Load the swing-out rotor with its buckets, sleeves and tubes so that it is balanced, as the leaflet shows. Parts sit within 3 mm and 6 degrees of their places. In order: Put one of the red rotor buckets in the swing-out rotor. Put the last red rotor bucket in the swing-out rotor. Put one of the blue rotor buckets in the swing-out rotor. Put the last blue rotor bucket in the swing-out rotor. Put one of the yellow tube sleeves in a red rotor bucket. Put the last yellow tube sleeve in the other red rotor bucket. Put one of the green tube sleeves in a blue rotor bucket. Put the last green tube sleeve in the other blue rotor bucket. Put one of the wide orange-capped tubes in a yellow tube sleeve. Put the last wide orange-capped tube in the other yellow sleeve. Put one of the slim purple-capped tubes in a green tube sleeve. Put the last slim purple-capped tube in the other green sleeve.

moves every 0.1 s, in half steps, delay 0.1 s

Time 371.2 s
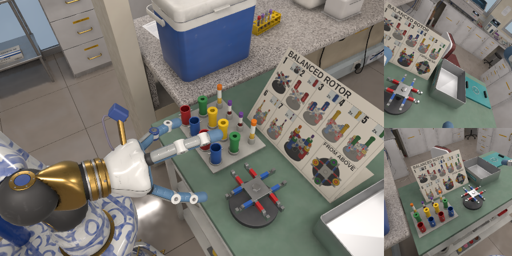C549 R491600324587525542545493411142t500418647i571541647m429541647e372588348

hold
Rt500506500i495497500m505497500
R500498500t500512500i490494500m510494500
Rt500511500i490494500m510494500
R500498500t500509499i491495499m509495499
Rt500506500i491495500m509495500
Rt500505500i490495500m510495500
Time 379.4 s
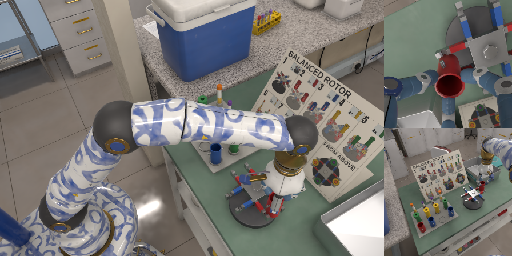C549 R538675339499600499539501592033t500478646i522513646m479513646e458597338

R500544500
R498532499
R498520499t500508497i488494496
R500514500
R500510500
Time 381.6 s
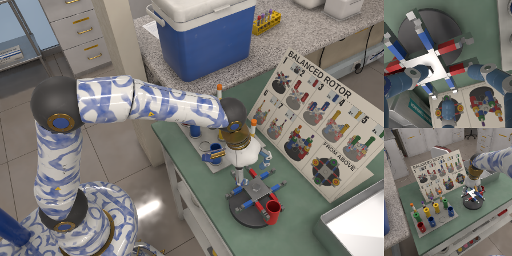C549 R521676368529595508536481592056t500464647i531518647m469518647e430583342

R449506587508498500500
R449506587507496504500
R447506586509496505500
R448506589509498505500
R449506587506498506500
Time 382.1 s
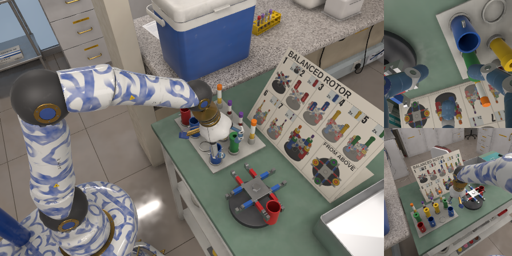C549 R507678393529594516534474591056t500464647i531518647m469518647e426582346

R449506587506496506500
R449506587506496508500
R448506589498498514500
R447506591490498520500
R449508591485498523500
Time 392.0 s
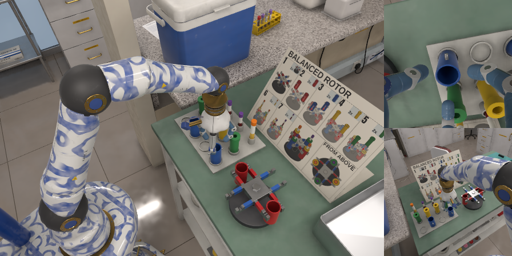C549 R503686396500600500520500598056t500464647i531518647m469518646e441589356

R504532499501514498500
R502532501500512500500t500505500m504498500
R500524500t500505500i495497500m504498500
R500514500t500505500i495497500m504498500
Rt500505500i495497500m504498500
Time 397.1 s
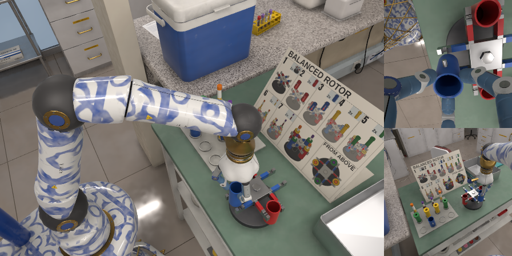C549 R514671346500600500598500480033t500476647i521512647m479512646e436585343

R501546498
R501542498
R498532499
R499522502502500499500
R500514500
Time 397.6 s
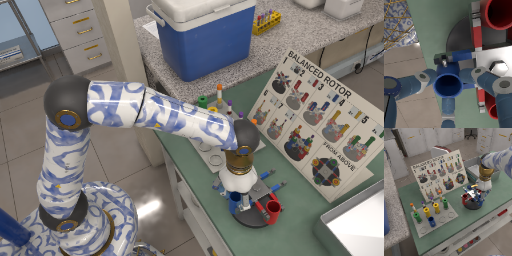C549 R514682346500600500598500480033t500476647i521512647m479512646e439586344

R500508500
R500506500
hold
hold
Rt500507497i491494496m507495497
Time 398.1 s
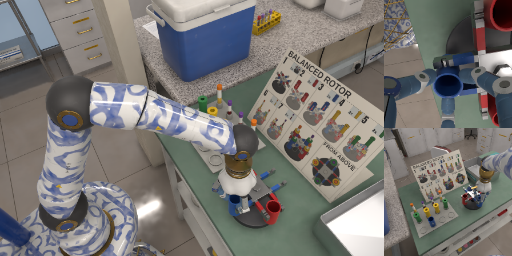C549 R514684346500600501598500480033t500476647i521512646m479512646e440586344

R500494500t500502499i497498499m502498499
R500484500t500499500i501500500m499500500
R501472504t500499500i501501500m499501500
R501464517499496498500t500499500i502501500m499501500
R500464534499490496500t500498500i502501500m498502500
R498476556501482490500t500494500i505503500m495503500
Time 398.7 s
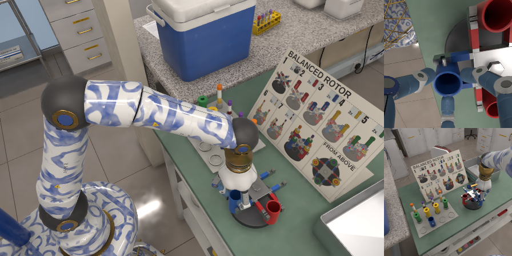C549 R514678349502600501598498482037t500473647i523513647m478513646e436585344

R499488573503474484500t500491500i508505500m492505501
R496496574503470482500
R493502571504470480500
R490504566504470480500m498501500
R490502562505470483500
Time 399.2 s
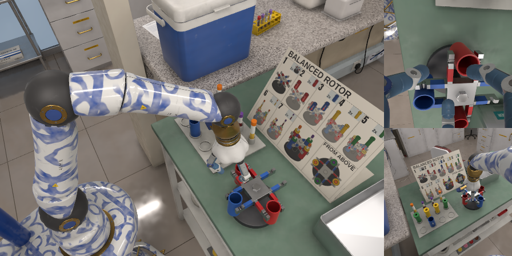C549 R513676368517598505598483507055t500464647i531518647m470518647e429583345

R488504559505468485500
R486506559503468484500
R485504558500468487500
R482504559498466491500
R480506559498464493500
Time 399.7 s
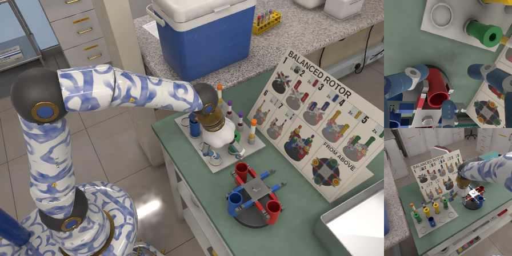C549 R510677385527595513588470536056t500464647i532518647m469518647e426582346

R479506556497464495500
R477506556494466500500
R476504558493468504500
R476504558489468507500
R473506555489468509500
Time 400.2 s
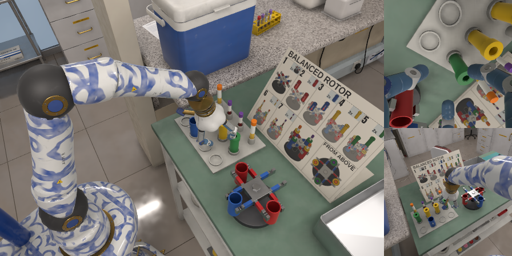C549 R504679401523596516571473564056t500464647i531518647m469518647e429584351

R471506554488468511500
R469506553486468511500
R465508554486470512500
R462508557486470512500
R457512558486472512500
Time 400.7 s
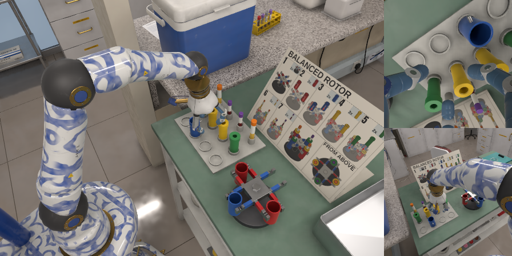C549 R495681416508599508550489586056t500464647i531518647m469518647e435589361

R455516558488476511500
R466520542491482508500
R480522523496490505500
R491516510499496502500
hold
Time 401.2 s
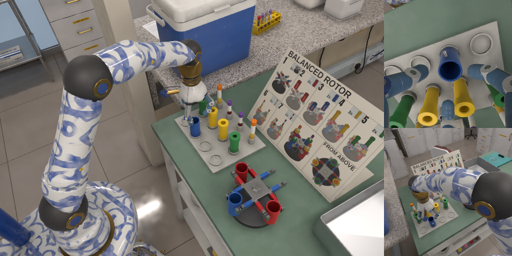C549 R486686427500600500535500594056t500464647i531518647m469518647e438593368

hold
hold
R501516498t500506500i495497500m504497500
R501532498499502502500
R501532498t500506500m504497500
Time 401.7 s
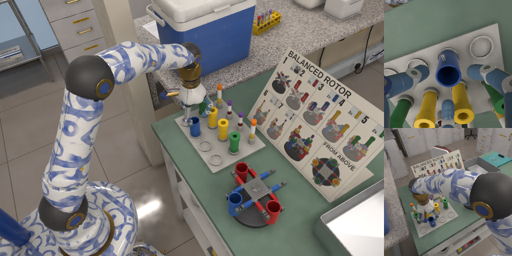C549 R486689427500600500536500593049t500468647i528516647m472516647e439594369

R500524500t500506500i495497500m505498500
R500512500t500506500i495497500m505498500
R500504500t500506500i495497500m505498500
Rt500506500i495497500m504497500
Rt500501500i499500500m504497500
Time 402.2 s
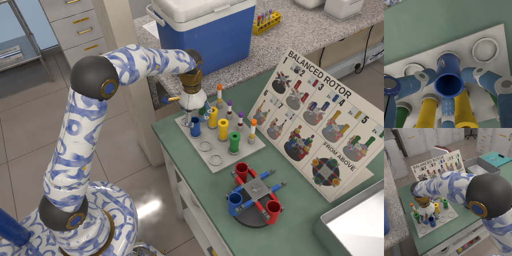C549 R486693427499600500536500593035t500476647i523513647m478513647e440595370

Rt500503499i497498499m502498499
Rt500506497i492496496m506496497
Rt500508497i490494496m508496497
Ri491495496m508496497
R500496500
R500484500
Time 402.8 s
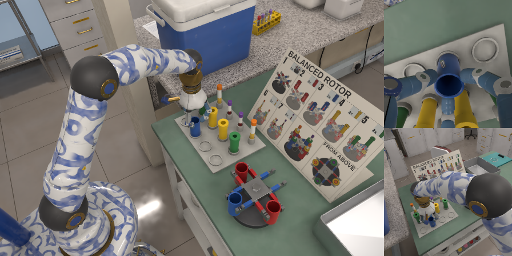C549 R486693427500600500536500593033t500477647i522513647m478513647e440595370

R501466498
R504446493502504499500
R510430486505510497500
R520430475509518492500t500508497i490494496m510495496
R531440466512526489500i489493495m511494495
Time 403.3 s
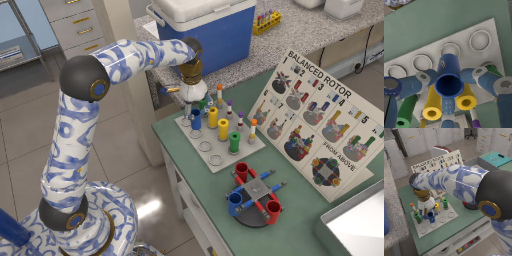C549 R489678424503600504543495590033t500477647i522513647m478513647e435590364

R535452460514530488500t500509496
R538464457516530488500
R538474457514530488500
R538480457514530488500
R538484457514532488500
